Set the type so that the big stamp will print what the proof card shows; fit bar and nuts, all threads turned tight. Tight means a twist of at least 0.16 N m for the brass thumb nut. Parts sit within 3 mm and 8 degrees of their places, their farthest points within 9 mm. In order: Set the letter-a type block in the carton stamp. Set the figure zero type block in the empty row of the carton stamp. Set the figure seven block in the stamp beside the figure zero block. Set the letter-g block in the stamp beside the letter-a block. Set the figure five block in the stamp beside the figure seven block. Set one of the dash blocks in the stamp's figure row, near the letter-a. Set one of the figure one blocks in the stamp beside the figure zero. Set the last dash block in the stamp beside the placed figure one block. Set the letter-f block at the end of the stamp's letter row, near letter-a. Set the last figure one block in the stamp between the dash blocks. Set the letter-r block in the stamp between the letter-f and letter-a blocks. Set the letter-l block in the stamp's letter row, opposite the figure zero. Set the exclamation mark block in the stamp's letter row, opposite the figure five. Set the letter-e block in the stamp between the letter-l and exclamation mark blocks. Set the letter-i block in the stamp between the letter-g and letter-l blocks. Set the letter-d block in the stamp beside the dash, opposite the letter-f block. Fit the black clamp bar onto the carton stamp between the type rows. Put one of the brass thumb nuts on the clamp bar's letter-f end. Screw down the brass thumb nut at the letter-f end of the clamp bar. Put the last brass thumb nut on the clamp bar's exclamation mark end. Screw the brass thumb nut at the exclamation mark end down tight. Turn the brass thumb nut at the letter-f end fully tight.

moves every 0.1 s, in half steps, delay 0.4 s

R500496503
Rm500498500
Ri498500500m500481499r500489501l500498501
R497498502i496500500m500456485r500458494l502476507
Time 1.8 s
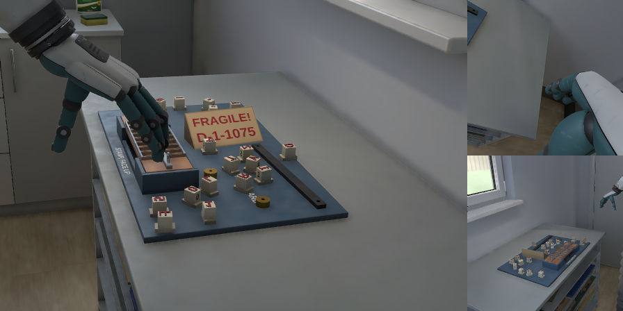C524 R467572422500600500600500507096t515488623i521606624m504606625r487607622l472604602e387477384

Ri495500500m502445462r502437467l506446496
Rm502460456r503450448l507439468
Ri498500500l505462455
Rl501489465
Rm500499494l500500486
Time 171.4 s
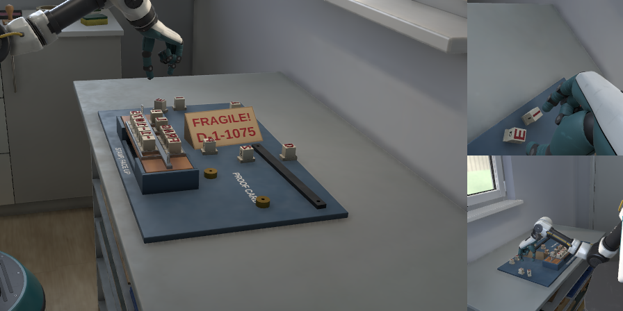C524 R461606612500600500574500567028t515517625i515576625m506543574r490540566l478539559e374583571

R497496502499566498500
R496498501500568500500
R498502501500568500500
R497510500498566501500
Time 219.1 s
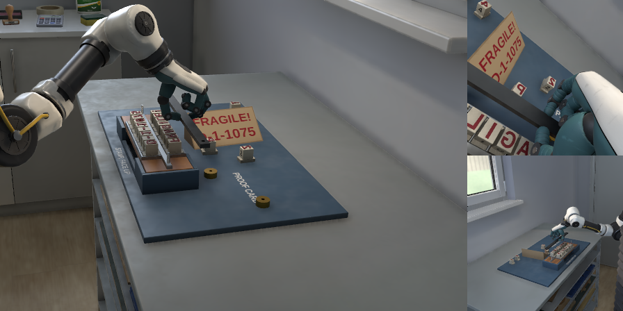C524 R477609538500600501594499533007t518532606i518561608m507545563r490543556l478542551e409593472

R487516503
Rt499502498i501494497
R498502501
hold
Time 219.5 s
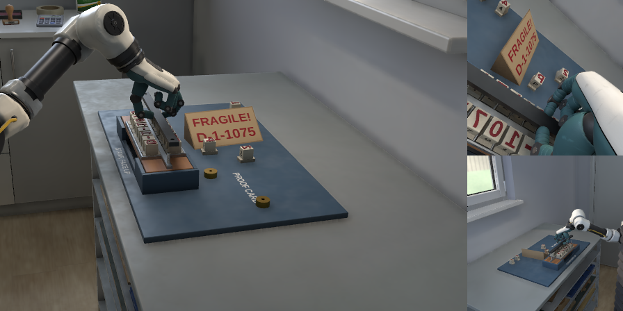C524 R468610540500600500595500532007t518532606i518561608m507545563r490543556l478542551e399595476

hold
hold
hold
R498498501
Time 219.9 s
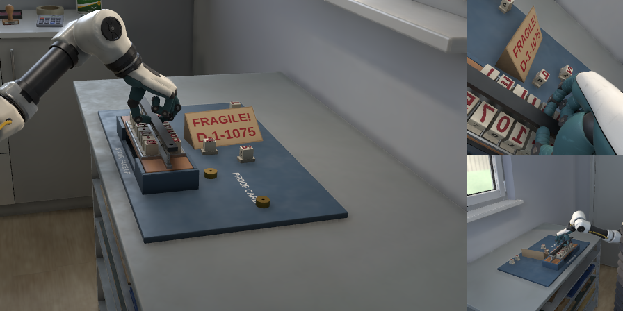C524 R467612540500600500595500532007t518532606i519561608m507545563r490543556l478542551e396596476

hold
hold
R498496501
hold
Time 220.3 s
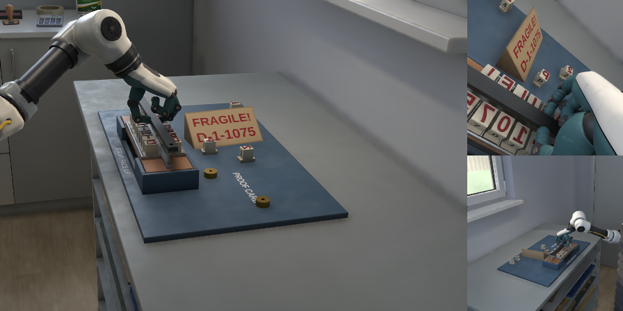C524 R467613540500600500595500533007t517532606i519561608m507545563r490543556l478542551e396596476

hold
R500496500500502500500
R499498498500506500500
R499502498
R497506500500504500500
R498506501
R498504501
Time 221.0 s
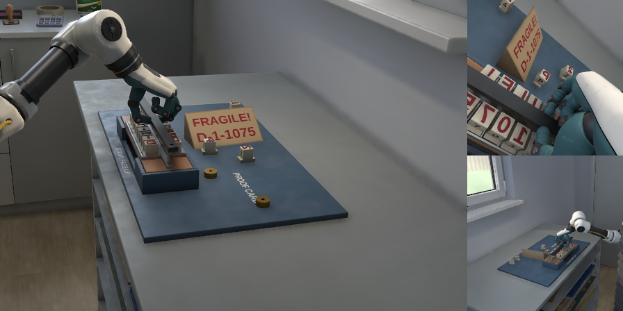C524 R467613540499600500595500532007t517532606i519561608m507545563r490543556l478542551e396596476

hold
R497498500
hold
hold
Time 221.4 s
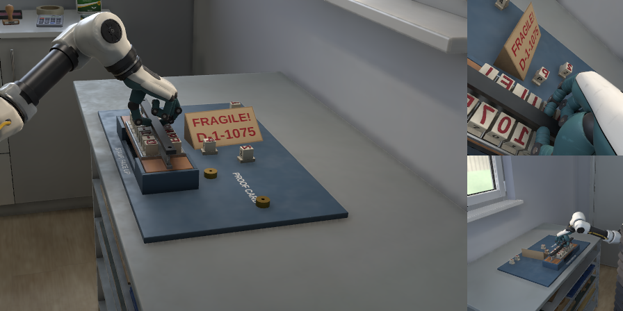C524 R467614540499600500596500529007t517532606i519561608m507545563r490543556l478542551e395596476

R497498500
R498498497500498500500
hold
R498498497
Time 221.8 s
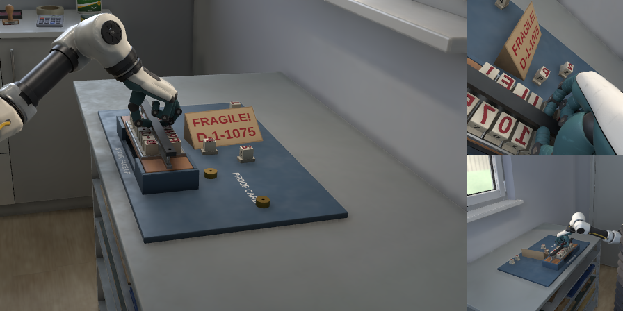C524 R467614540499600500596500529007t517532606i519561608m507545563r490543556l478542551e395596476

hold
hold
hold
hold
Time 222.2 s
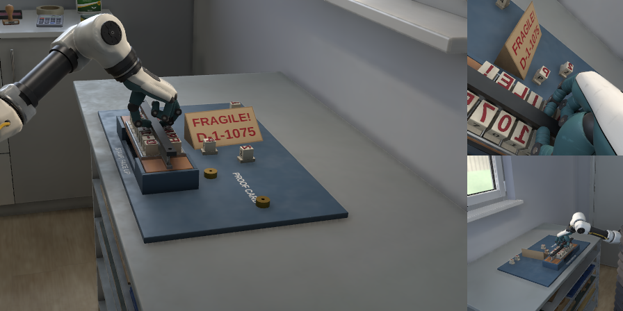C524 R467615539500600500595500530007t517532606i519561608m507545563r490543556l478542551e396596475

R498500501t499502499
Rt499501500i500498499
Rt500499500i500501500
Rt500497500i500503500
Rt500495500i500505500
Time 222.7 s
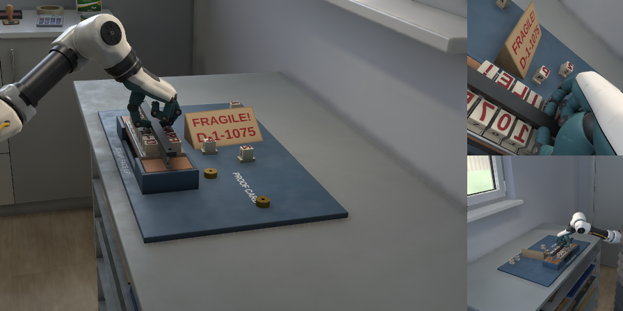C524 R467615539500600500595500530007t517532606i519561608m507545563r490543556l478542551e395596475

Rt500494501i499506500m500499504r500498504l501498502
Ri498506501m500498507r500499503l501498503
Rt500497500i498505501m500498507r500498507l501498506
Rm500500506r500500504
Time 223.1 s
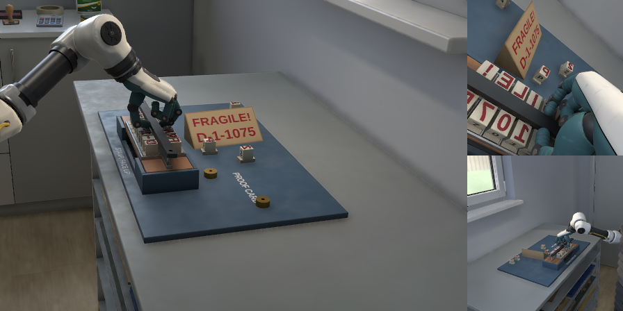C524 R467615539500600500595500530011t517529606i519563607m507545563r490543556l478542551e396596475

Rm500500505r500500504l500499503
Rt500501500r500500502l500500502
Rt500502500r500500502l500500502
Ri499501501
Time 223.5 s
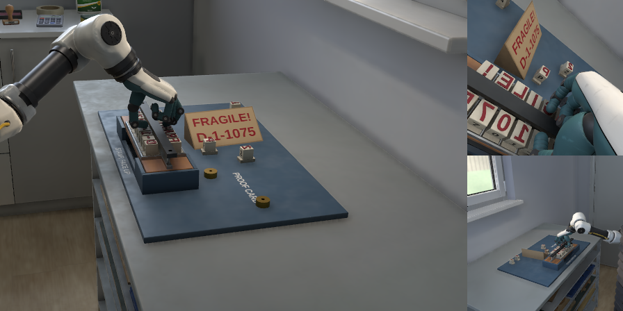C524 R467615539499600500595500530016t517525607i517568607m507543570r490541561l479539556e396596475

Ri499500501r500499501
R497496500t500499500i499502501
R497484500r500499501
R501476492
R510474477t500499500
R517482454499498498500i500499499
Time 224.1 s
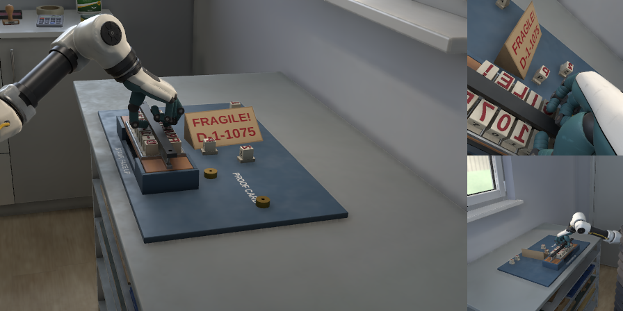C524 R467615539500600501595500530015t517526606i517569607m507543574r490541565l479539559e396596475

R526490426
R532494411500498497500
R532496408
R527500421500496500500
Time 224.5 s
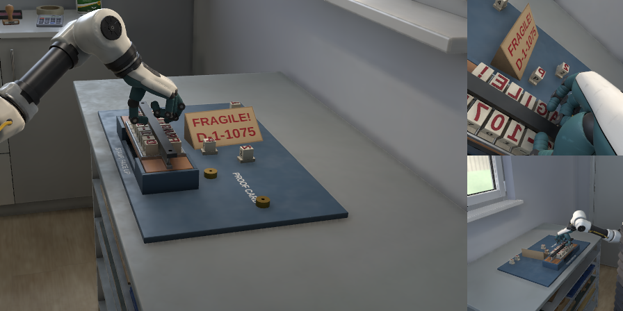C524 R468612537499600500595500530017t517525606i517571608m507543574r490540566l479539559e398596473

R516508446
R509516470
R503520490
R499520498
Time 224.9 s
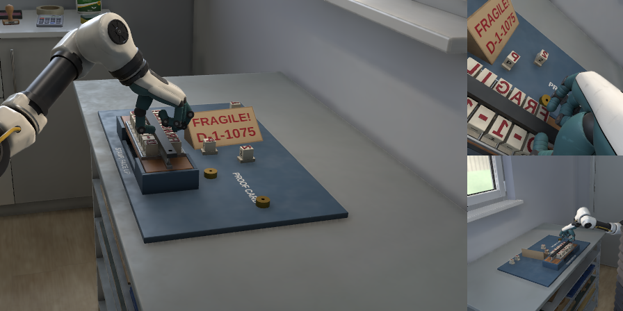C524 R474611519501600500595499532017t517524606i517570607m507543574r490540566l479539559e415585440

hold
hold
hold
hold
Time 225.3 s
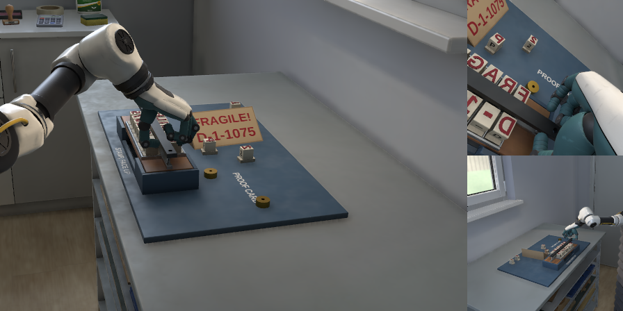C524 R476614513500600500594500533017t517524606i517570607m507543574r490540566l479539559e419580433

R500498503
R501498504
hold
hold
hold
